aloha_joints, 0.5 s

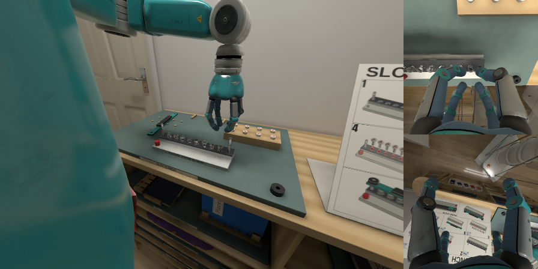R joints 127 60 -104 112 -54 76 155, 383 -168 318, 0 0 -100, 0 100 0, 126, tips 0 -73 123, 72 0 123, 0 72 123, -72 0 123. L joints 62 78 -66 126 -94 81 46, 366 312 120, 1 0 -100, 96 -26 1, 26, tips 0 20 123, 20 0 123, 0 -19 123, -19 0 123. Torso joints 485. Base. Head 55 28. Camera 128 75 267, 51 72 -47, 82 -57 0
[1.083, 1.358, -1.155, 2.192, -1.648, 1.416, 0.807, 0.21, 0.000, 0.020, 0.123, 0.020, 0.000, 0.123, 0.000, -0.019, 0.123, -0.019, 0.000, 0.123, 2.223, 1.055, -1.816, 1.952, -0.944, 1.322, 2.707, 1.00, 0.000, -0.073, 0.123, 0.072, 0.000, 0.123, 0.000, 0.072, 0.123, -0.072, 0.000, 0.123, 0.485, 0.000, 0.000, 0.000, 0.960, 0.488]

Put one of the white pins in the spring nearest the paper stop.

[1.110, 1.251, -1.151, 1.719, -1.608, 1.435, 0.433, 0.20, 0.000, 0.020, 0.123, 0.020, 0.000, 0.123, 0.000, -0.019, 0.123, -0.019, 0.000, 0.123, 2.223, 1.055, -1.816, 1.952, -0.943, 1.322, 2.707, 1.00, 0.000, -0.073, 0.123, 0.072, 0.000, 0.123, 0.000, 0.072, 0.123, -0.072, 0.000, 0.123, 0.485, 0.000, 0.000, 0.000, 0.958, 0.488]
